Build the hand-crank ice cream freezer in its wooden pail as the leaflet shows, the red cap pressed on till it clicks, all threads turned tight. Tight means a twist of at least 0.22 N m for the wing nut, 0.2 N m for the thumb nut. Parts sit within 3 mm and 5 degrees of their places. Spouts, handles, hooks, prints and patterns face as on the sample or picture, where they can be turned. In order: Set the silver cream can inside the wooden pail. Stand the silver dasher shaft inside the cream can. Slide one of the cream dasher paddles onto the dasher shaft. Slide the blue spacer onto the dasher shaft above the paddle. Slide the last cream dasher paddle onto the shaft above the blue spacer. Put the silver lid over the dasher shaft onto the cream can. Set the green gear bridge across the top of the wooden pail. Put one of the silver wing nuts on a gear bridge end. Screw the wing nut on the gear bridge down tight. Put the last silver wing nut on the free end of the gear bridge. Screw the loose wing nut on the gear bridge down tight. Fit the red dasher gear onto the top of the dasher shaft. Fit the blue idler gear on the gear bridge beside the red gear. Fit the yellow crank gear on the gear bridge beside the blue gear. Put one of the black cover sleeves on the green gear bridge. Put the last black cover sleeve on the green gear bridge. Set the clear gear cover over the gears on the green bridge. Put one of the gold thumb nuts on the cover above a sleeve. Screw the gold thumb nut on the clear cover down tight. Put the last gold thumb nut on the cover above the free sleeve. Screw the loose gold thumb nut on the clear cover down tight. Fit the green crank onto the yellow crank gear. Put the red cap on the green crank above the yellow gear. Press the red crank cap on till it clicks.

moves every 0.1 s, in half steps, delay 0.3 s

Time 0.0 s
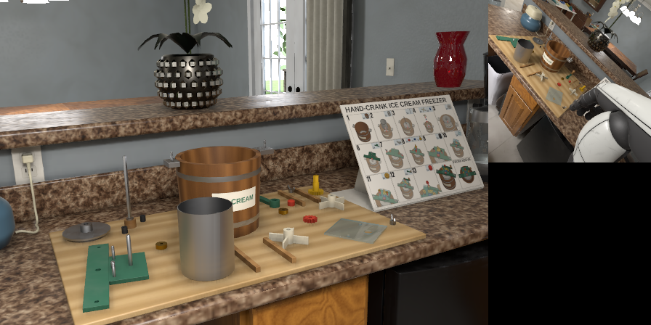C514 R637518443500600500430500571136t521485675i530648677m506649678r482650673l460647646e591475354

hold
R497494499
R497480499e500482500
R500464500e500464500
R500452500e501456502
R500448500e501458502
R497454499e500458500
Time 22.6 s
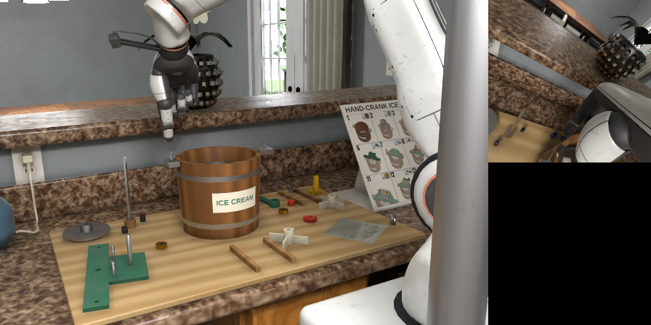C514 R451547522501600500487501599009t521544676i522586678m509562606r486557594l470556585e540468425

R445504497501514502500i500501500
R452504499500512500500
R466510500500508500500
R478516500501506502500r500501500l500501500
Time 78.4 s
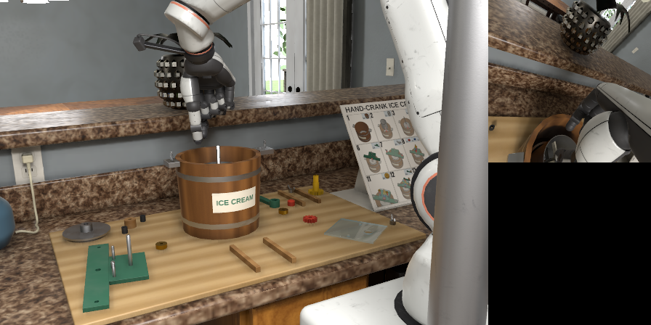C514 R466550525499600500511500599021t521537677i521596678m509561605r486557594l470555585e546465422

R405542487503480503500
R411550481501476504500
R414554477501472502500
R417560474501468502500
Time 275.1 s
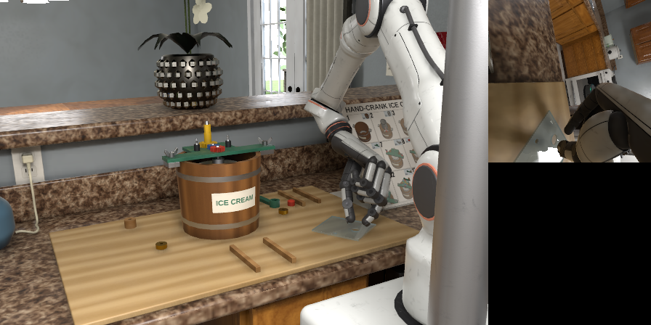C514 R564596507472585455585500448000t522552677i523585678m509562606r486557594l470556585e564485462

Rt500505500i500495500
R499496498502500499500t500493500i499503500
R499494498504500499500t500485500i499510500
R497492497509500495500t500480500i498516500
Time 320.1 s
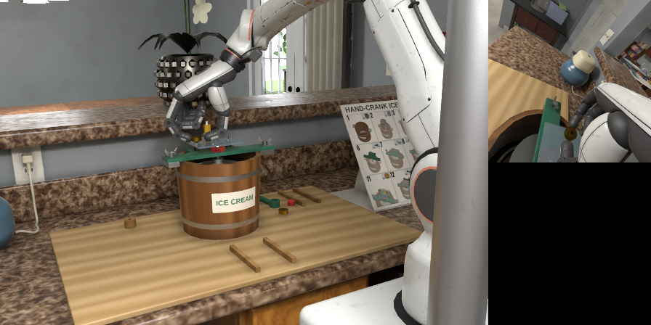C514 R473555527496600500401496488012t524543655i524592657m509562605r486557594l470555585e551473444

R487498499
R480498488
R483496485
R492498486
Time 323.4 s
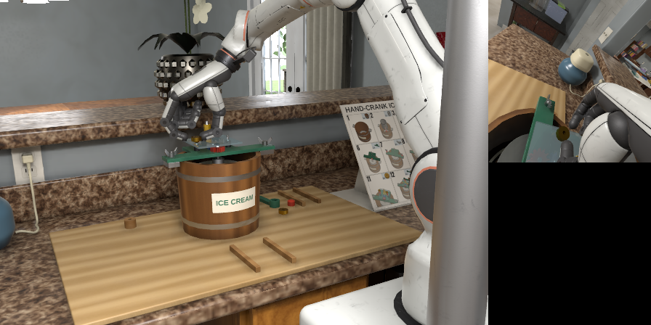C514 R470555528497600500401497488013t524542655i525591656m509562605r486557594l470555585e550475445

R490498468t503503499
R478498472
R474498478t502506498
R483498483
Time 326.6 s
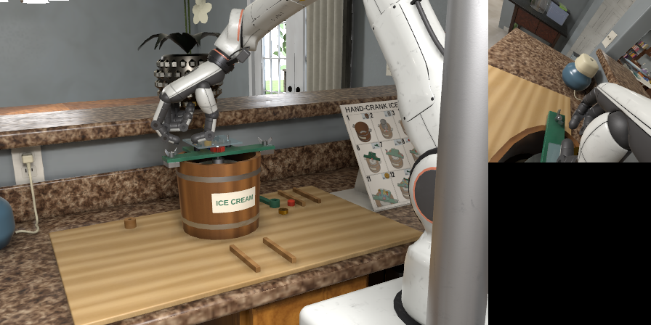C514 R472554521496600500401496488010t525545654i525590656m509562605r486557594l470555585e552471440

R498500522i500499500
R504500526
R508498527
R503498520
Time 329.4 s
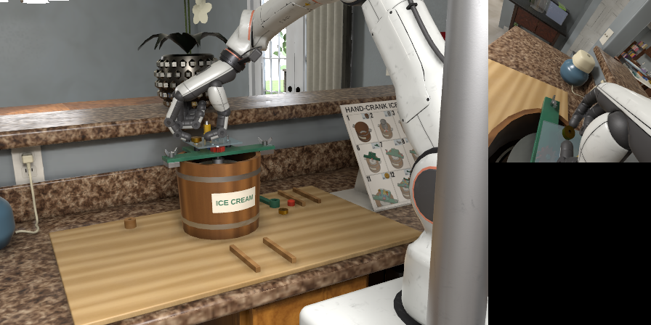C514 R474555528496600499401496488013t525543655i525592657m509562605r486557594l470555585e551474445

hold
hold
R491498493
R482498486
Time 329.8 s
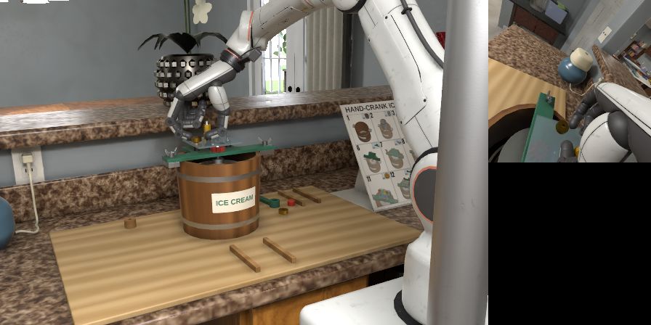C514 R473555530496600499401496488012t525543655i525591656m509562605r486557594l470555585e551476447

R483498485
R492496486
R502496478
R506498470
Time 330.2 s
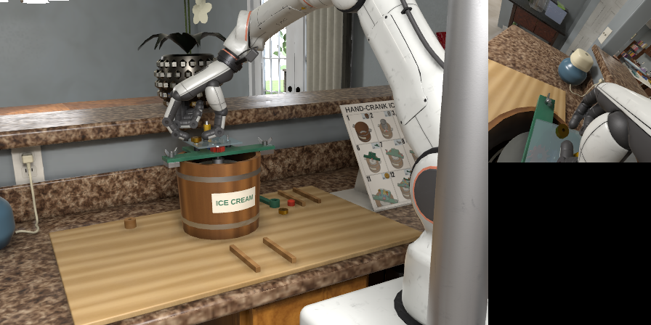C514 R470555529496600499401496488012t525543655i525591656m509562605r486557594l470555585e550475446

R500498466
R490498468t502504499
R479500474t502505498
R475498480t501506498
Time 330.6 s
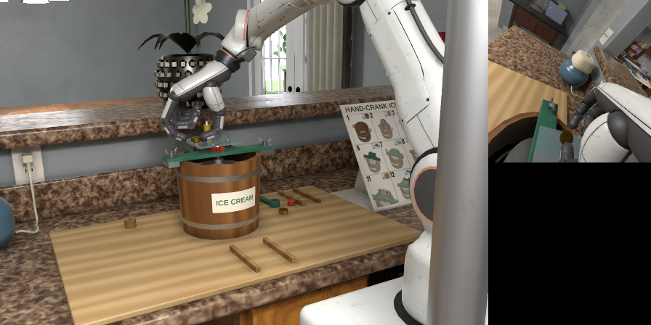C514 R471554524496600500401496488016t523539656i525591656m509562605r486557594l470555585e551472442

R483498483t500506498
R501498487t499505498
R533498507t499501499
R553498527t499498501
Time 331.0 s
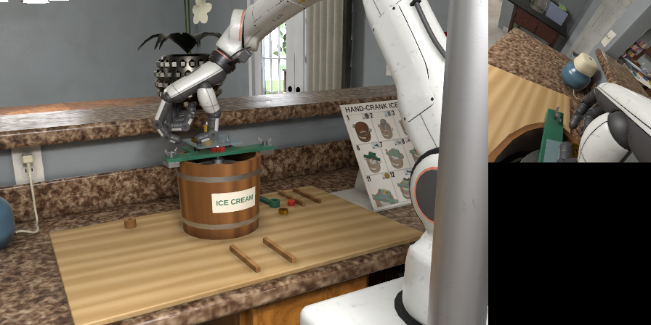C514 R466554519496600499401496488012t526543655i525591656m509562605r486557594l470555585e550471439

R545498528
R520500518
R502498516
R499498524
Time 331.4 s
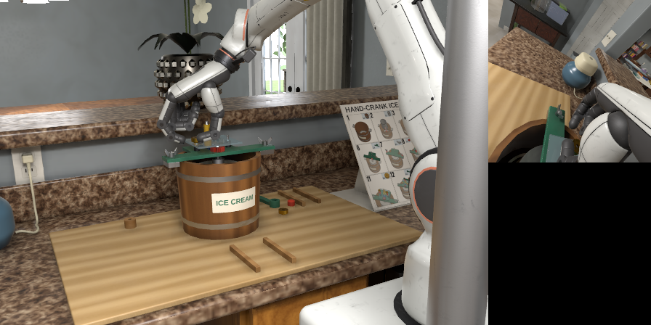C514 R473554522496600500401496488011t524544654i525591656m509562605r486557594l470555585e553471440

R504498526
R509500524
R505500518
R495498510
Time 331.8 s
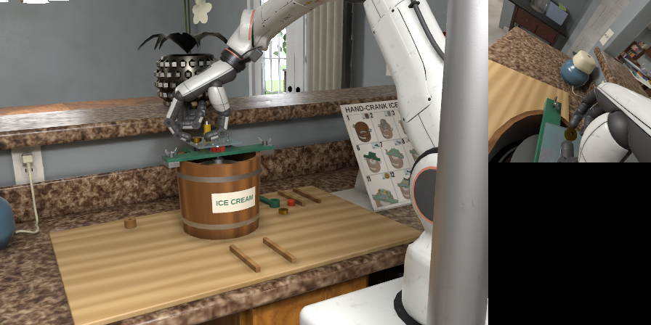C514 R473554526496600499401496488012t524543655i525592657m509562605r486557594l470555585e551474444

R484498498i500498500
R480498488i500499500
R484498487
R492496486
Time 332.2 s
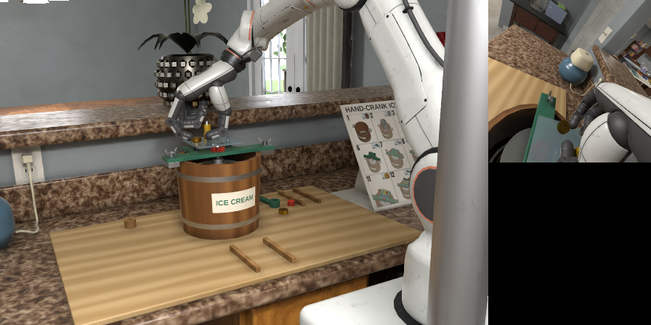C514 R473555530496600499401496488012t524543655i525591657m509562605r486557594l470555585e550475447

R500496478
R506498470
R500498466t502502499
R492498467t503503499
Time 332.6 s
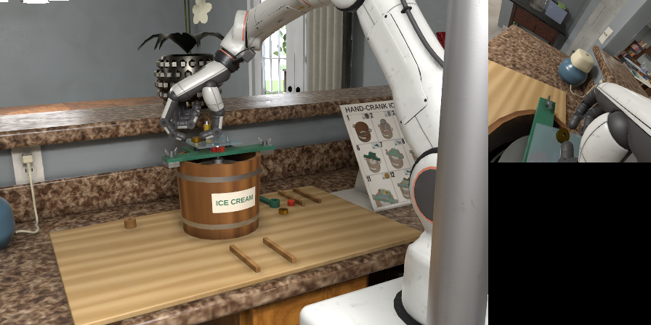C514 R470555527496600500401496488014t523541655i525590657m509562605r486557594l470555585e550474444

R478498472t503505499
R472498478
R482498481t501506498
R502498489t500505498
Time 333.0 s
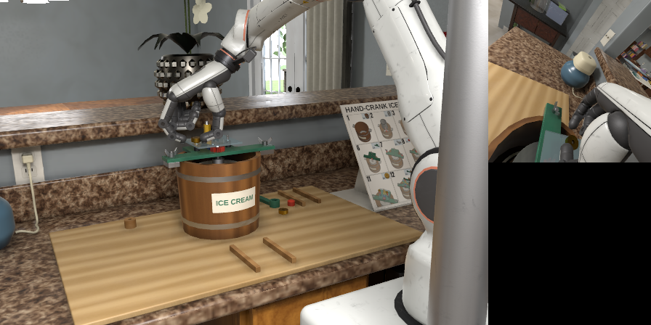C514 R469554521496600500401496488015t525539656i525590657m509562605r486557594l470555585e551471440

R533498509t499501500
R554498529t499498501
R544498526t499497501
R519500516t499498500
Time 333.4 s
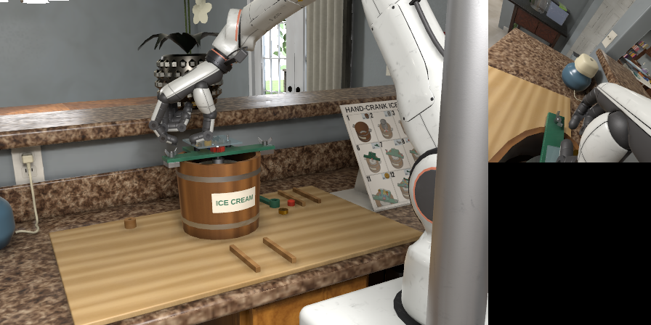C514 R467554518496600500401496488009t526545654i525590657m509562605r486557594l470555585e551471439

R502500516
R499498524
R504498526
R509498524
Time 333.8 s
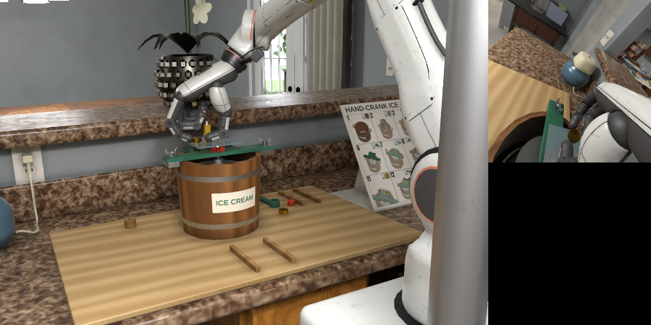C514 R474555524496600499401496488012t525543655i525591657m509562605r486557594l470555585e552472442

R505498519
R495498510
R484498498
R480498488
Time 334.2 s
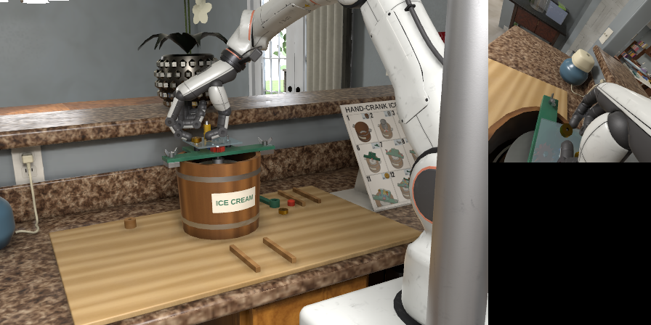C514 R474554529496600499401496488013t524543655i525592657m509562605r486557594l470555585e551475446

R483498485
R492498486
R501498480
R506498470
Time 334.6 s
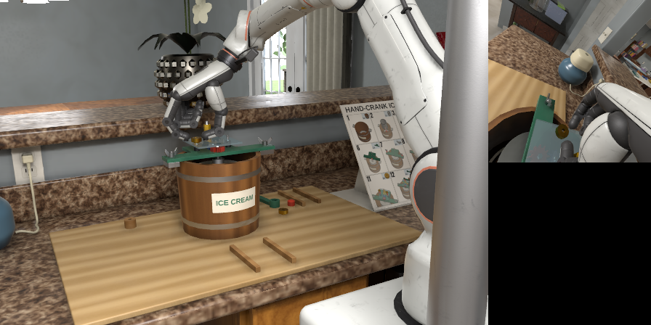C514 R471555529496600499401496488012t524543655i525591657m509562605r486557594l470555585e550475446

R500498466t502502500
R492498467
R480498471t503505499
R474498478
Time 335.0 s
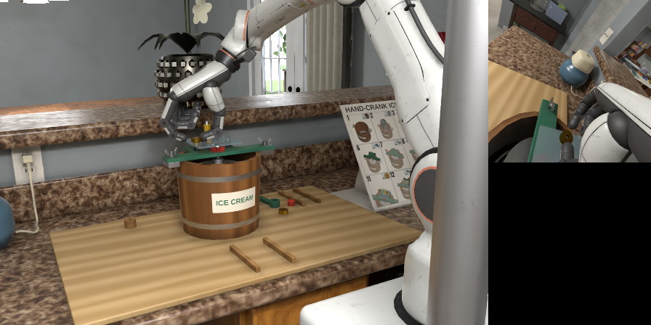C514 R471555524496600500401496488015t523540655i525591657m509562605r486557594l470555585e551472442

R483498483t501507498
R500498489
R533498507t499500500
R553498527
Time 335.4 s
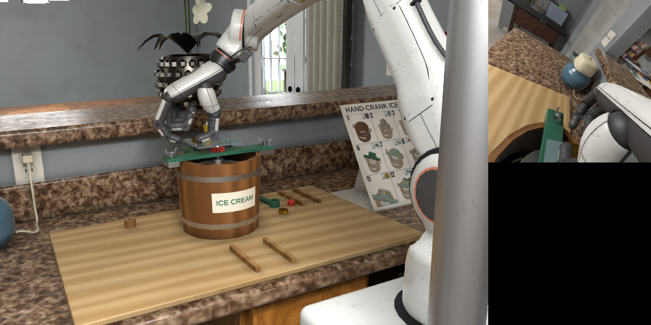C514 R466555519496600499401496488012t526543655i525591657m509562605r486557594l470555585e550471439

R545498528t499497501
R520498518t499498500
R502500516500500500500
R499500524
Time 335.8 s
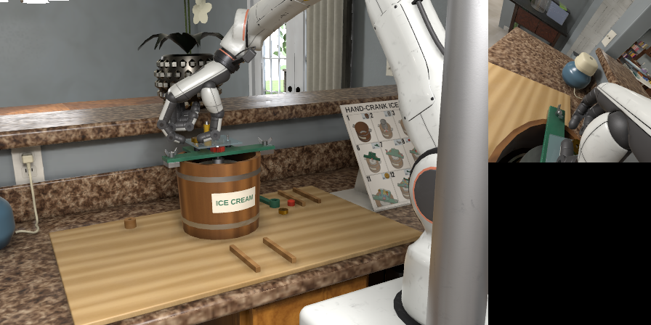C514 R474554523496600500401496488011t525544655i525591657m509562605r486557594l470555585e553471440

R504500526
R509498524
R505498518
R496498512i500497499
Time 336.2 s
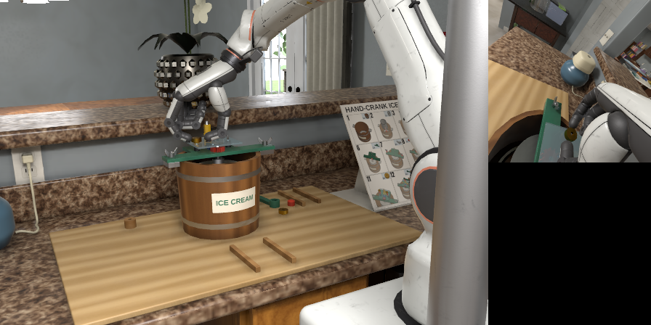C514 R473555527496600499401496488013t524542655i525592657m509562605r486557594l470555585e551473444

hold
Ri500500499
hold
Ri500501500
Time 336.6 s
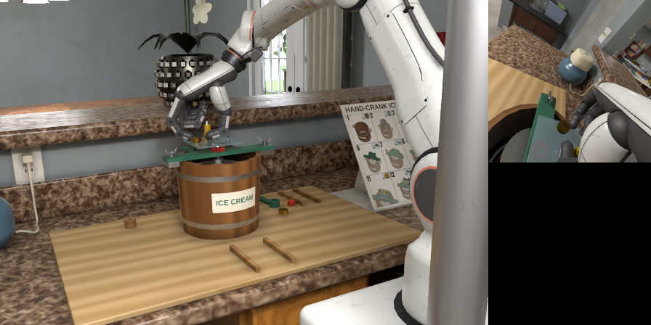C514 R473555530496600499401496488012t524542654i525590657m509562605r486557594l470555585e551475447

R499498498
R491498493
R482498488i500499500
R486498486
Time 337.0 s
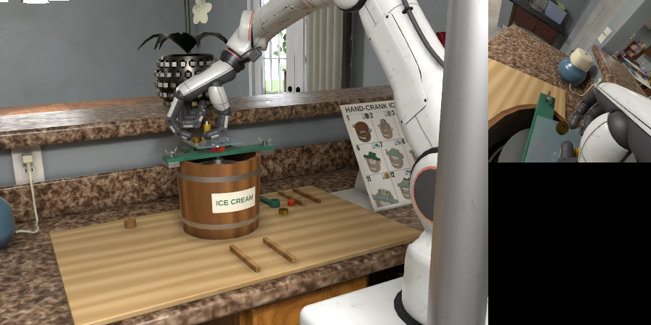C514 R473555530496600500401496488013t524542654i525591656m509562605r486557594l470555585e551475446

R492498486
R501498480
R506498470t501501500
R502498465
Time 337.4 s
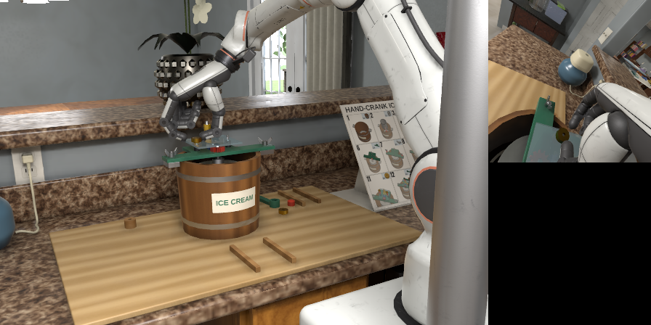C514 R470555527496600500401496488013t523541655i525591656m509562605r486557594l470555585e550475445

R491498465t504503499
R478498472t503505499
R473498480t502506498
R483500483t500506499
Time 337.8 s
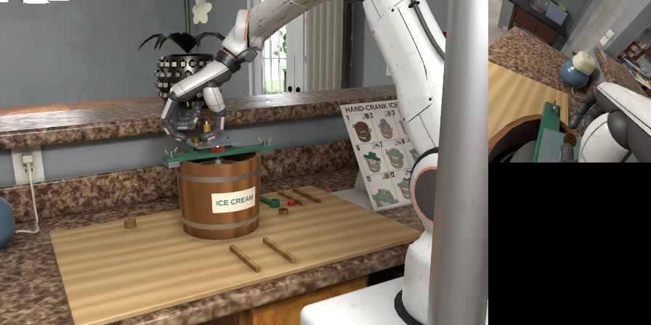C514 R469554521496600500401496488016t525538656i525590656m509562605r486557594l470555585e551471441

R502500489t499505499
R533498507t499501500
R553496527t499498500
R543498528
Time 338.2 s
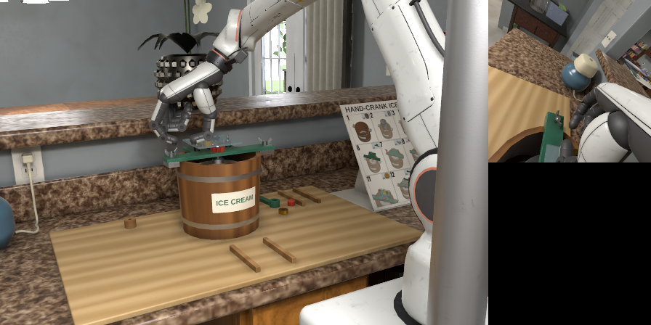C514 R466555518496600500401496488010t526545654i525590656m509562605r486557594l470555585e550471439

R520498518
R502500516
R498498522
R504500526
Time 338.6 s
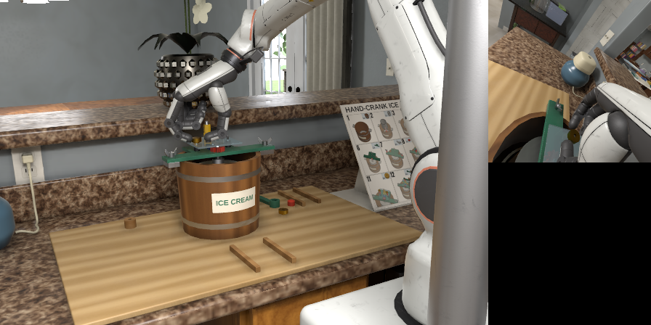C514 R474554523495600499401495488012t525543654i525591657m509562605r486557594l470555585e553471441

R510500526
R503498518
R495498510
R494498502
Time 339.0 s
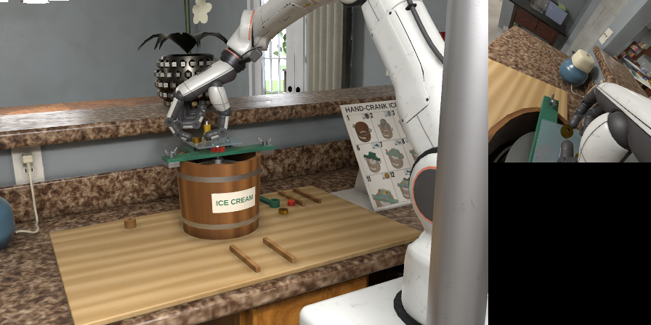C514 R474555529496600499401496488012t525543654i525592657m509562605r486557594l470555585e551474445

hold
hold
hold
R501498491500496500500
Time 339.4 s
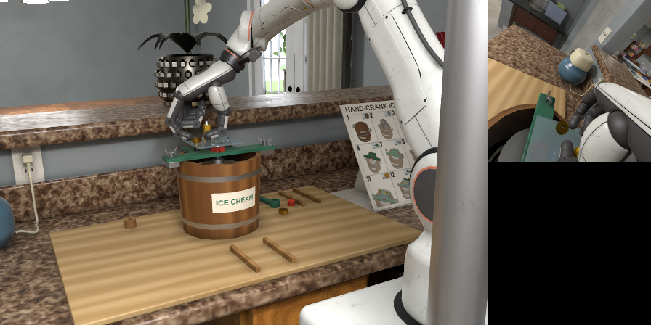C514 R473555530496600499401496488012t525543654i525591657m509562605r486557594l470555585e551475447

R498498484500490500500
R495498476502484499500
R495498476502478499500
R498498484500472500500
R500498494498468501500
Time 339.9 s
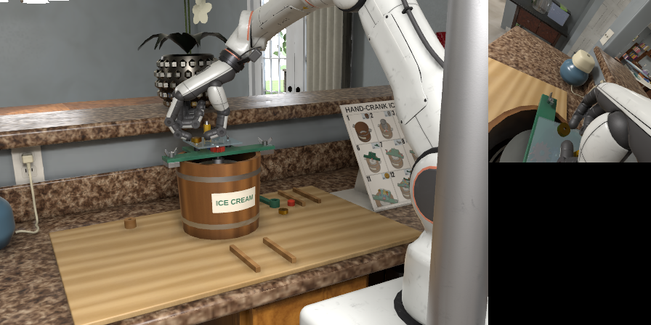C514 R472555528496600500402496483012t525543654i525591657m509562605r486557594l470555585e550475446

R501500497497468499500
R501500497497468499500
R501498497499474498500
R502498499499482498500
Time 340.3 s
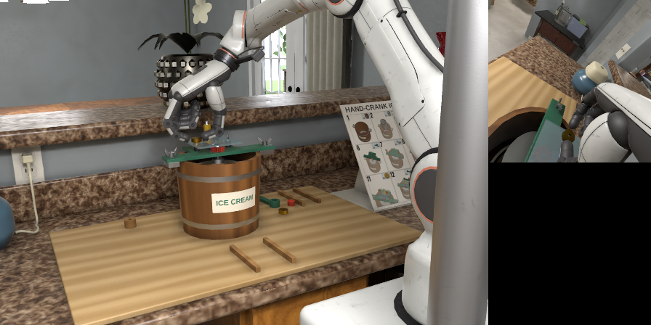C514 R472554525496600499409496459012t525543654i525591656m509562605r486557594l470555585e547480451

R501498497498490501500
hold
hold
R504500499t500503500i500497500
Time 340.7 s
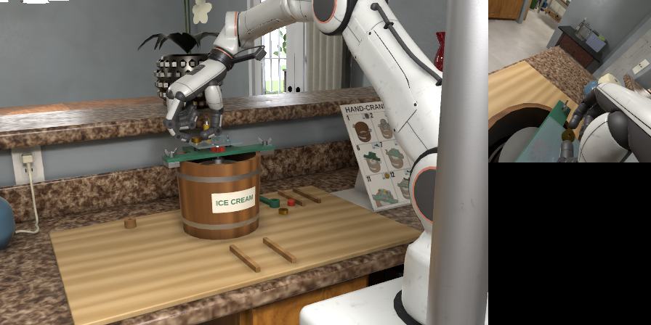C514 R471554525497600498416496446012t525543654i525591656m509562605r486557594l470555585e544485456

R504502500499500498500t499505500i500495500
Rt499501500i500495500
Rt500498500i501495500
Rt500501499i500497498
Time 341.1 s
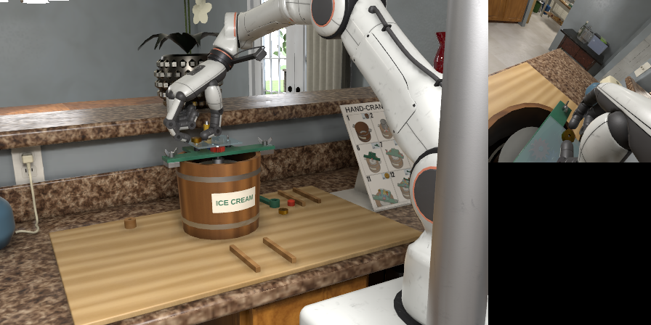C514 R472555525497600498416496446010t525544654i525589657m509562605r486557594l470555585e544485456

Rt501510496i501492495m500500496r500501497l501501497
Rt502516494i503486492r500500496l501501496
R504498499500502500500t502516493i503485492m500500495r500500496
R503498497500514500500t502516494i503484493m500500495r500500496l501501496
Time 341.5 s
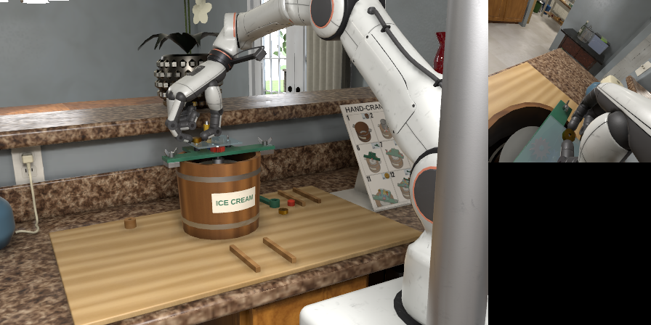C514 R472555525497600498416497446007t524545654i525586656m509562604r486557593l470555584e544486456

R503498497501526502500r500500496
R504496499505530502500m500500496r500501496l501501497
R504498499508532503500m500500496r500501496l500501497
R504498499510532505500
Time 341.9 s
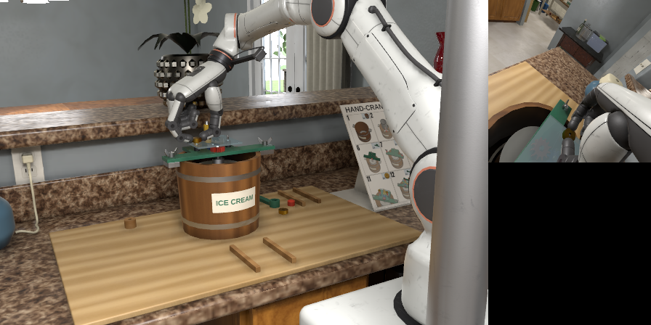C514 R472555525497600498412497452005t524547654i526585656m509562598r486557588l470557579e546482453

R504498499512532504500t503516493m500500496r500501496l500501497
R503498497511532502500m500501496r500501496l500501497
R503498497511532502500
R502498499511532502500m500502498r499502498l500501498
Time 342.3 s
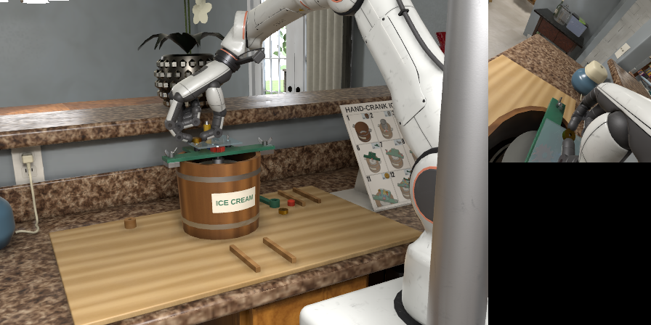C514 R472555525495600504404496474005t524547654i526585656m509562594r486558584l470558576e551473443

R502498499511532500500
R502498499511532500500
R501498497510532498500
R504498499508532499500
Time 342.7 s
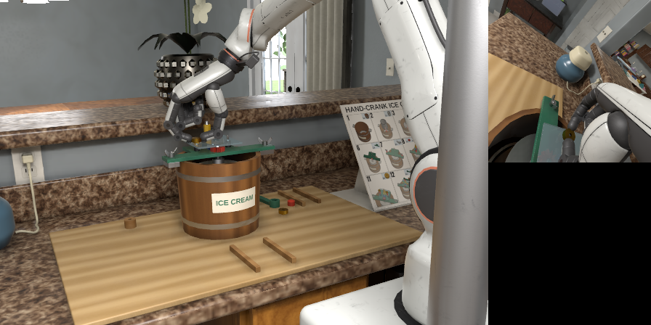C514 R472555526496599512400496498006t523547654i526585656m509564590r486560580l469559573e554467433

R504500499508530499500
R504500499507532497500
R504500499506532498500
R504500499506532498500
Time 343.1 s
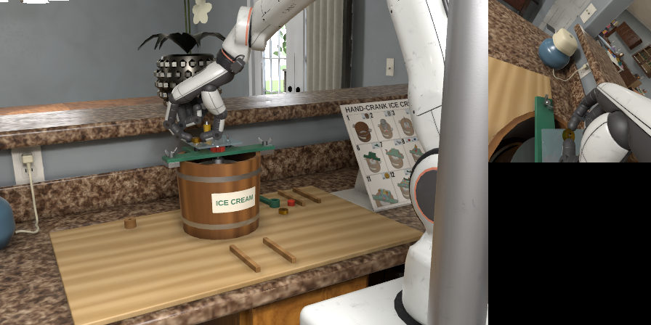C514 R472555526500598518402496522006t522547654i526585656m509564590r485560580l469560572e557463425

R504500499507532495500
R504500499507532495500t506516493m500500499r500501499
R504500499506532498500
R504500499505532496500
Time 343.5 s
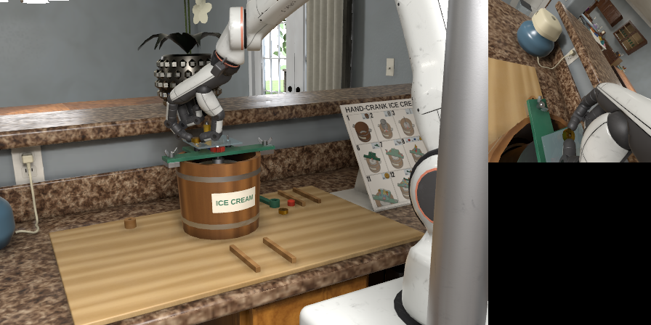C514 R473554526508597522412497547006t521547654i526585656m509564590r485560580l469560572e557462420

R504500500505532496500
R503498501504522499500
hold
R504498500t508517493i502485493
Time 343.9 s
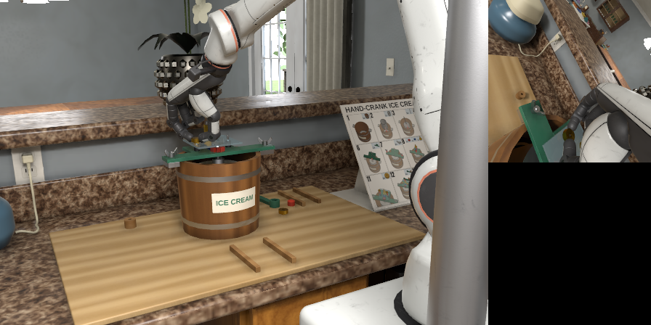C514 R473554526515596523423497563006t521547654i526585656m509564589r486561579l469560572e556461418

hold
Rt506513495i501489495
R504498500500502500500t502504498i500496498
Rt500499500i501500500
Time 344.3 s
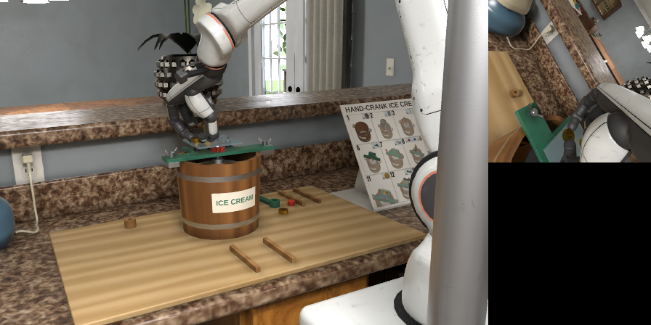C514 R473554526516596523426496568006t521547654i526585656m509564589r486561579l469560572e556461418

Rt500499500i500501500
Rt501499500i500502500
Rt501498500i500502500
Rt501497500i500503500
Rt500497500
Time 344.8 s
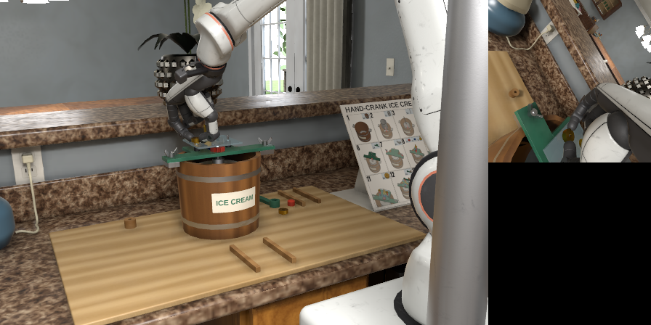C514 R473554526517596523427496568010t520544654i526587656m509564589r486561579l469560572e556461418

Rt500499500
hold
Rt500501500i499501500
Rr501500500l499500500
hold
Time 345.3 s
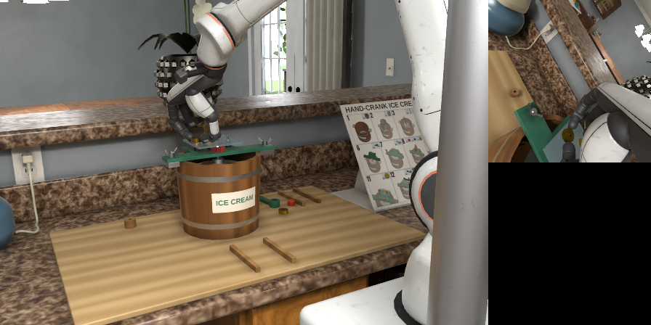C514 R473554526517596523427496568013t521542654i525590656m509564589r486561579l468560572e556461418

R502496499t501500500m500499505r501498503l500498503
R502494499t502500500m500499508r500498506l501498505
Rm500499508r499499504l502496505
Rt502500500i499501500m500500508r499498508l501499505
Rm500499508l501500505
Rm500499507r500499506l501500504
R503496497t501497500i500503500m500500503r500500503
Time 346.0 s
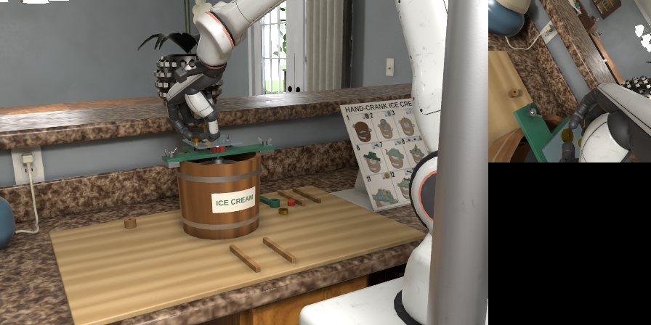C514 R473554526517596523427496568013t523542654i525590656m509563597r486559584l469556577e556461418

R503484497t501496500i500503500m500500502r500500503l500500502
R506470498l500500502
R520456497501500504500m500500501l500500502
R542450492501502508500r500500501
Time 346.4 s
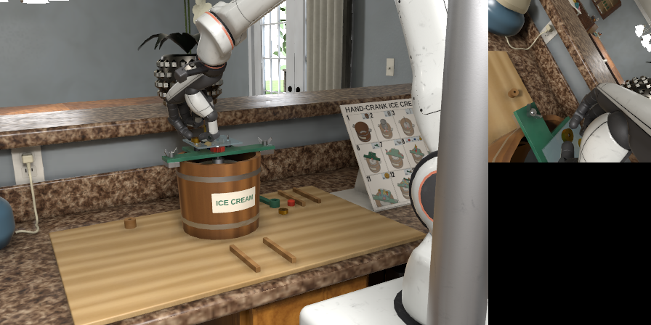C514 R473553526517596523427497568016t524540654i525593656m509562604r486557592l470556582e556461417

R575458488503506514500l501499501
R597474490503508520500
R601490500503508520500
R588500511504506516500
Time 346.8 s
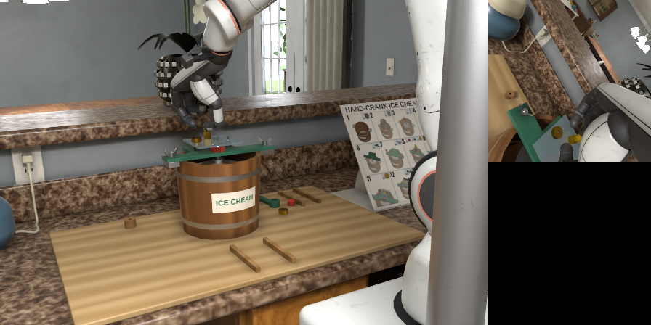C514 R479544525513596524428492569018t524538654i524594656m509562605r486557594l469556584e564459410

R577508517503506514500
R568514521502506510500
R561520526501504508500
R556524528502504510500
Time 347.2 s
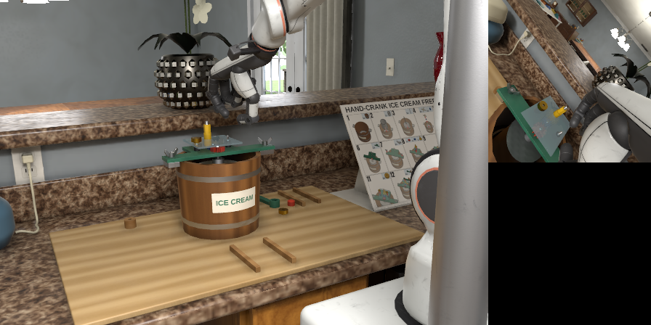C514 R499543526500596527434480572019t524538654i524594656m509562605r486557594l470555584e572457400

R555528530501504508500
R553534533500502506500
R552540536501502508500
R551554538501502508500
